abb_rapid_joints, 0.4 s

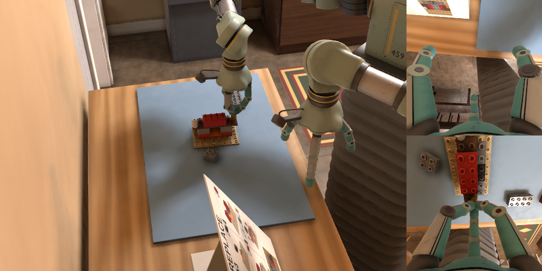R joints 76 74 -83 127 -131 105 0, 364 -356 95, 1 0 -100, -94 -34 -1, 0, tips 0 -7 147, 6 4 147, -7 4 147. L joints 100 12 -85 90 -121 120 -52, 482 -1 244, 0 0 -100, 0 -100 0, 142, tips 0 82 147, 71 -41 147, -71 -41 147. Torso joints 393. Base. Camera 1209 458 1066, -49 -55 -67, -72 69 -4
T_ROB_R: MoveAbsJ [76.3,73.5,-83.2,126.9,-130.9,105.3,0.5], vmax, fine, tool0;
T_ROB_R: g_MoveTo 0.0;
T_ROB_R: Set_thumb [0.0,-6.7,146.8];
T_ROB_R: Set_index [5.6,4.1,147.0];
T_ROB_R: Set_middle [-6.9,3.8,147.0];
T_ROB_L: MoveAbsJ [99.8,12.1,-84.7,90.1,-121.3,120.1,-51.8], vmax, fine, tool0;
T_ROB_L: g_MoveTo 142.1;
T_ROB_L: Set_thumb [0.0,82.0,146.6];
T_ROB_L: Set_index [71.1,-41.0,146.5];
T_ROB_L: Set_middle [-71.1,-41.0,146.5];
Set_torso [393.4];
Set_base [0.0,0.0,0.0];

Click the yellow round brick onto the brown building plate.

T_ROB_R: MoveAbsJ [80.3,73.5,-85.0,127.3,-129.2,106.8,0.3], vmax, fine, tool0;
T_ROB_R: g_MoveTo 12.4;
T_ROB_R: Set_thumb [0.0,-13.3,146.3];
T_ROB_R: Set_index [11.9,6.7,146.9];
T_ROB_R: Set_middle [-10.9,6.4,146.0];
T_ROB_L: MoveAbsJ [100.0,12.3,-84.5,90.4,-121.2,120.3,-51.7], vmax, fine, tool0;
Set_torso [391.6];
Set_base [0.1,0.1,0.0];
